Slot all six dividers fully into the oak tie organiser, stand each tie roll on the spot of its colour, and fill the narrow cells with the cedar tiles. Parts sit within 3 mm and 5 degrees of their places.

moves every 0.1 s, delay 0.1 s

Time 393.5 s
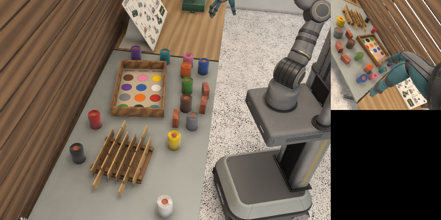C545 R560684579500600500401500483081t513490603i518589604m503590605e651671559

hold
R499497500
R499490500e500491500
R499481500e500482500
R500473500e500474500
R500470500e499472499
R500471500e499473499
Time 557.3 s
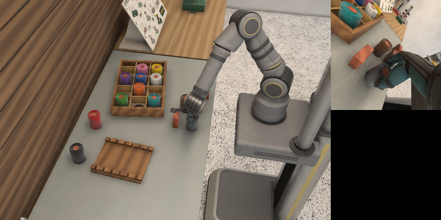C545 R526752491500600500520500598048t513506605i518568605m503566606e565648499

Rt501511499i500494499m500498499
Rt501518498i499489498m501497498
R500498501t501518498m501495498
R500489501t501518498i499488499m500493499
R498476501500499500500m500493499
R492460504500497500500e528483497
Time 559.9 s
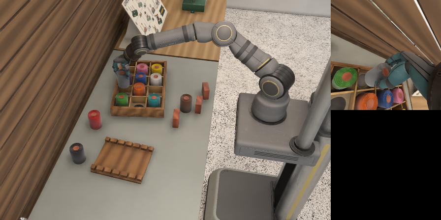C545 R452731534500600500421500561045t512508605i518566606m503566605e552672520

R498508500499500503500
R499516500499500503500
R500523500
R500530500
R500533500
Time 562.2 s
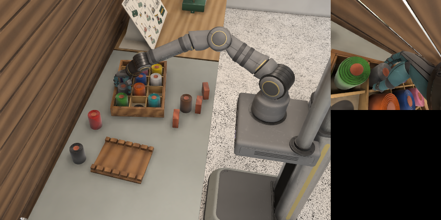C545 R451750534497600499421498561064t512500605i518577606m503576605e549678521

R501495500
R501487500t500501500
R502479499
R504476498500499500500
R512477492
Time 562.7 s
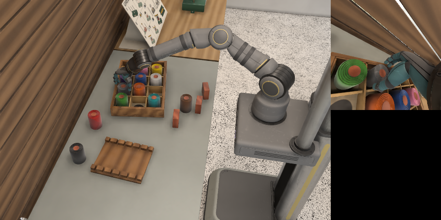C545 R452745534497600499421498561063t513501604i518577606m503577605e550676521

R523480485500498499500
R533486478500497498500
R537493475501497498500
R534500478500497498500
R527506483500498498500
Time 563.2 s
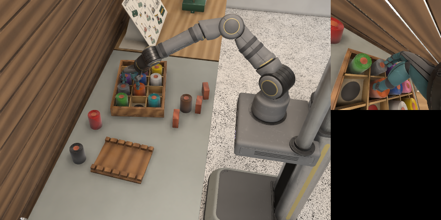C545 R464739525498600500418499558063t513501604i518577606m503577605e560662520

R517507489
hold
R503502498
hold
hold
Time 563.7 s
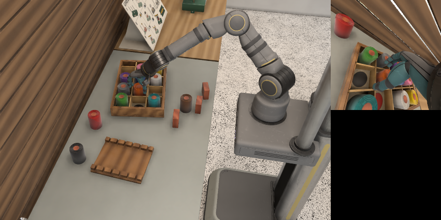C545 R469741522500600500418500557063t513501604i518577606m503577605e562659520

hold
B502502500
B509509500
R499500500 B520520500
B530531500
B538539499
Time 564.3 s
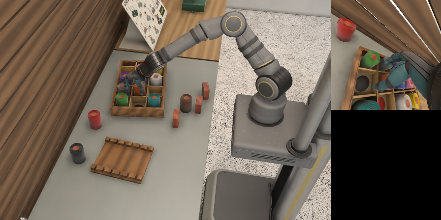C545 R461741517500600500418500557063t513501604i518577606m503577605e554659515

B543544499
B546546499
B546546500
B543543500
B537538500
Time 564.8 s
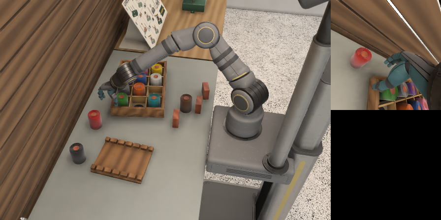C545 R437741502500600500418500557063t513501604i518577606m503577605e533659500

B529530500
B519520500
hold
hold
hold
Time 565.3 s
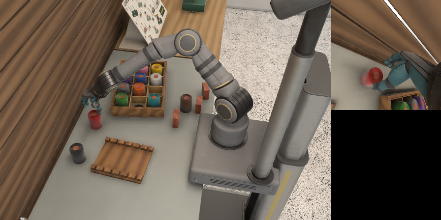C545 R425741493500600500418500557063t513501604i518577606m503577605e518659490

hold
hold
hold
R499508499
R498516499
R498523499
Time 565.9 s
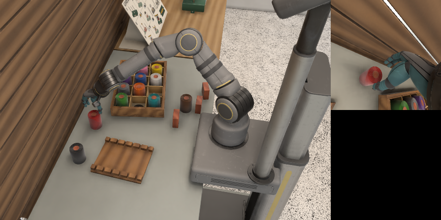C545 R425741493500600500418500557063t513501604i518577606m503577605e518660490

R499525500
R500523499
R500518499
R500510500
hold
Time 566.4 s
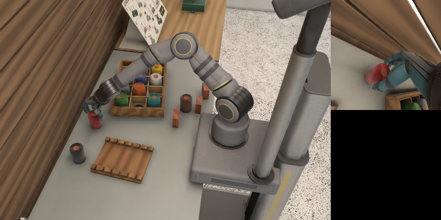C545 R425751492500600500418500557063t513501604i518577606m503577605e514664490

R500501500
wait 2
Rt500505500i500496500m501495500
hold
Rt500505500
Rt500505500i500496500m500495500
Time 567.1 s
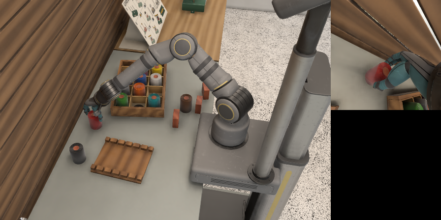C545 R425752492500600500418500557056t513505604i518574606m504573605e514664490

Rt500505500i500496500m500495500
Ri500496500m500495500
Rt500504500i500496500m500498500
Rt500499500i500496500m500500499
Ri500496500m500501500
Rt500506500i500498500m500497500
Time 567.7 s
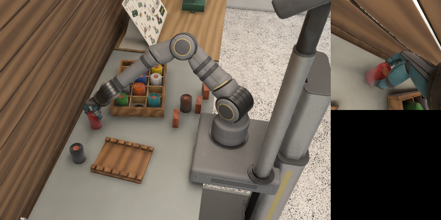C545 R425752492500600500418500557049t513507605i518569606m504570605e514664490

Rt501514499i500495499m500495499
Rt501520498i500491499m500493499
R500494501t501517498
R501483501t501517498i499489499m500493499
R506469505m500492499
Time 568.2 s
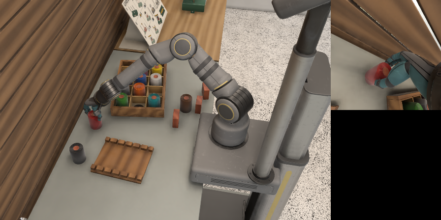C545 R425751493500600500418500557046t513510605i518568605m503569605e514664490

R514456512500502500500
R525451526500503500500
R534452541500505500500
R542461554500506500500
R549471560500508500500
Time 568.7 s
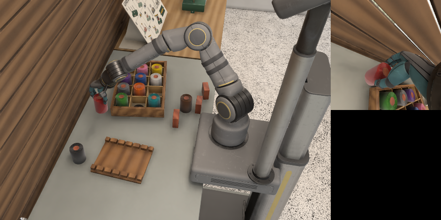C545 R434733502499600500420500560045t513510605i518568605m503568605e526654490

R557481556500508499500
R567489547500507499500t500518497m501493499
R574495538500507499500
R578499531500506500500
R574503526500506500500
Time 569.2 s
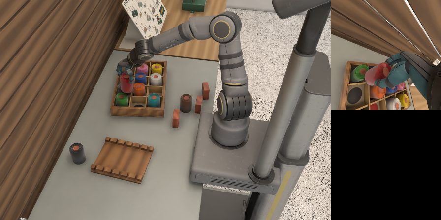C545 R464726524499600500428500569045t513510605i518568605m503568606e550641483

R565506523500505499500
R551510520500505499500
R536512517e513499499
R522511512
R511507506
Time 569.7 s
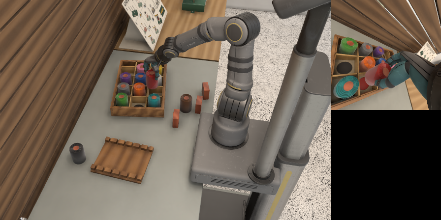C545 R486730532500600500432500573045t513510605i518568605m503568606e558638477

hold
R500501500500501499500
hold
hold
hold
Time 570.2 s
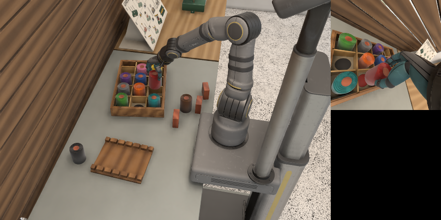C545 R487731533500600500432500574045t513510605i518568605m503568606e558639477

R500505500501500500500
R499509500503500500500
R499517500
R499523500
R500529500
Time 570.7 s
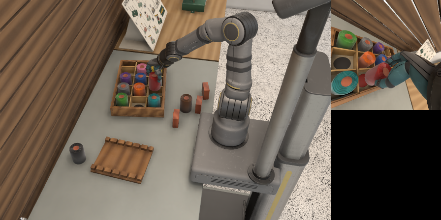C545 R487736533500600503433498574045t513510605i518568605m503568606e554639478

R501532500
R500530499
R500526500
R499519500
R499514500
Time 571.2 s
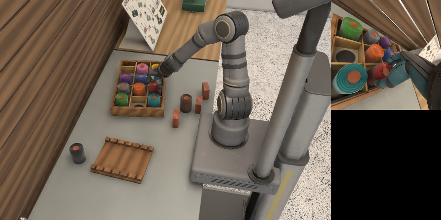C545 R487747533501600502433499574045t513510605i518568605m503568606e550642485

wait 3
Rt500513498i500492499m500494498
Rt500504500i500497500m500498500
Rt500499500i500501500m500501500
Rt500499500i500502500m500502500
R500501500t500499500i500502500m500502500
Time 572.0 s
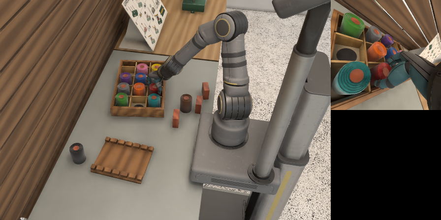C545 R487750533500600503433498574048t513508605i518569606m503569606e550644489

Rt500498500i500502500m500503500
Rt500494500i500506500m500505500
Rt500493500i500507500m500507500
hold
hold
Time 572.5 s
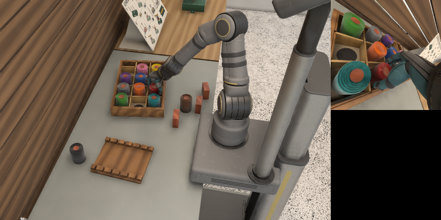C545 R487750533500600503433498574058t513504605i518575606m503574606e550644489

R500498500t500499500
R500490500
R501481500
R502479499500497500500
R504483498500495500500e495491472
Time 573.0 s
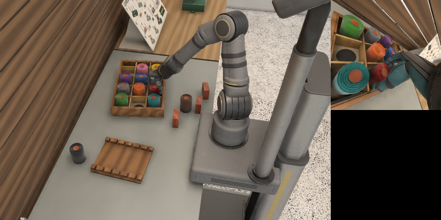C545 R487746533501600503433498574064t513501605i518577606m503578606e550641483

R506488498500493500500e491493473
R510488496500488500500e495493474
R517488492499479500500e505494479
R527491489499470500500
R535495486499462500500
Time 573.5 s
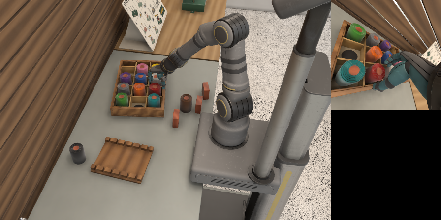C545 R490740531500600502422498563064t513501605i518577606m503578606e548638474

R539498484499457500500
R540501483499455499500
R540503483499454499500
R540505483499455499500
R538506484499457499500
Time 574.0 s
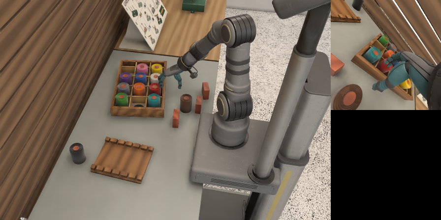C545 R506739524499600502400499507064t513501605i518577606m503578606e553638473

R534507486499462498500
R528507488499468498500
R521508492499476498500
R514507494499483499500
hold
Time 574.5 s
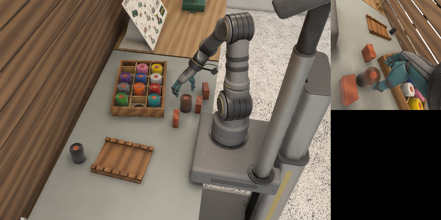C545 R520742518500600500413500452064t513501605i518577606m503578606e554640480

hold
hold
hold
R500511500
R500521500
R500527500e500508521
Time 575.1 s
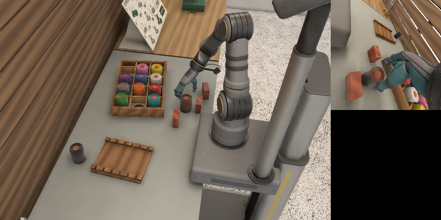C545 R521743517500600500415500447064t513501605i518577606m503578606e553640481

R500523500
R500514500
hold
hold
hold
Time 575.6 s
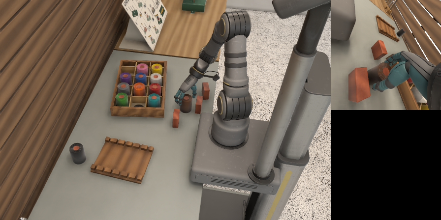C545 R521752517500600500415500447064t513501605i518577606m503577606e553643488

Rt500502500i500498500m500498500
Rt500504500i500496500m500496500
Rt500504500
Rt500504500i500496500m500495500
Rt500504500i500496500m500495500
Rt500504500i500496500m500495500
Rt500504500i500496500m500495500
Rt500504500i500495500m500495500
